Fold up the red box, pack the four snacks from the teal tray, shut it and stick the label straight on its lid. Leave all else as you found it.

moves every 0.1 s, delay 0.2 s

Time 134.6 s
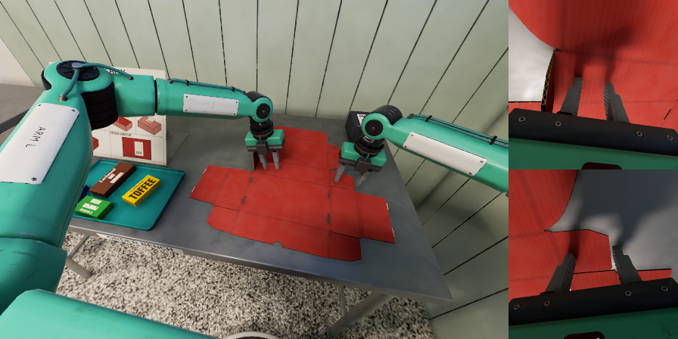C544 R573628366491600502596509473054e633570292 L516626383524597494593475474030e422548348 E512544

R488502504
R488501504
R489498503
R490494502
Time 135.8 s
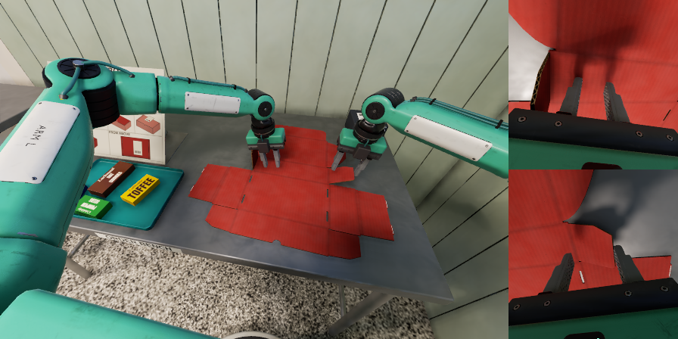C544 R567616369487599503595513473057e631565294 L515625384523597495594476474031e421547348 E512544

R464498508503499512481
R464510508503499512500
R468521507503499513493e494521504
R474531506502500512500e497525500 L503505497
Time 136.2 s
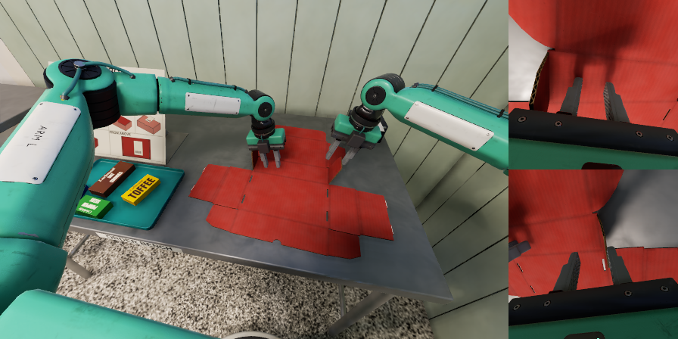C544 R556608372476597508593525474037e628565298 L516625384524597495593476474031e422548348 E512544

R482536504502500511500e498527499
R484524503503500510500
R490519501503500508500
R494515500
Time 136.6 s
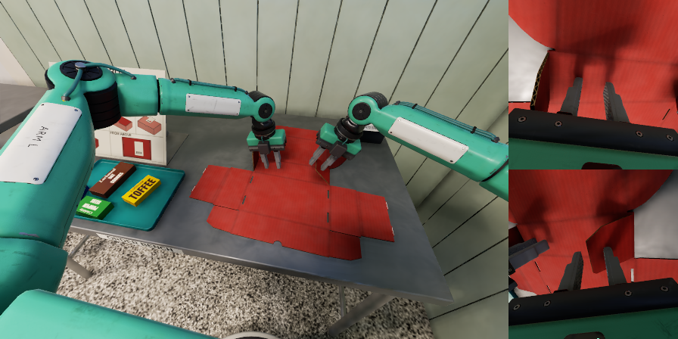C544 R546619374461591510588540475030e627575297 L516626383524597494593475474031e422547347 E512544

R498511500
hold
R499504500
R499493500499500499500
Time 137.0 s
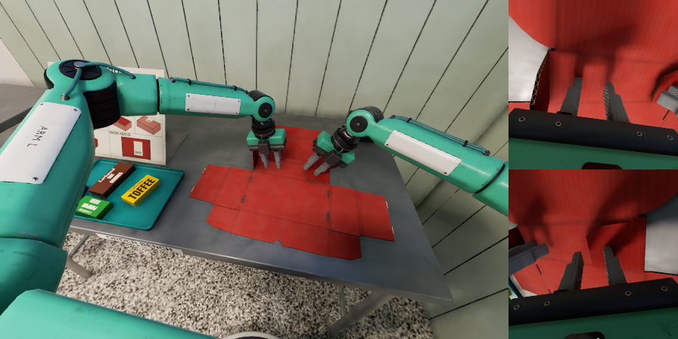C544 R544623375456589512586545476030e627578297 L516626384524597494593475474031e422548348 E512544

R499479500499500496500
R499464500499500493500
R499460498498500491500e491469511 L502503496
R497473488498500492500 L501493493
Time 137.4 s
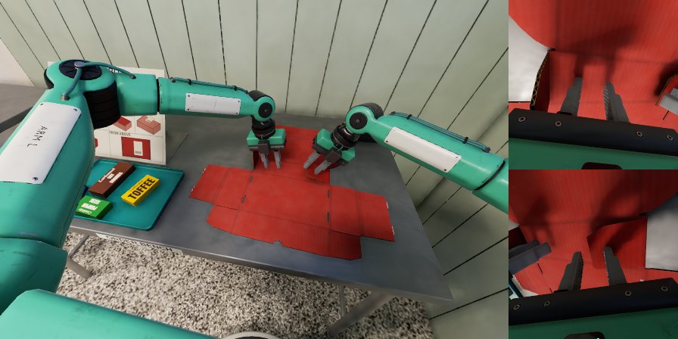C544 R544618374460591511588542476030e625573298 L516626383524597494593475474030e422547347 E512544

R496491475498500494509 L498482485
R496502458498500495500 L492479466e481485493
R496503444498500494513 L486484446e472480489
R504506437498500493500 L482492434e471482488
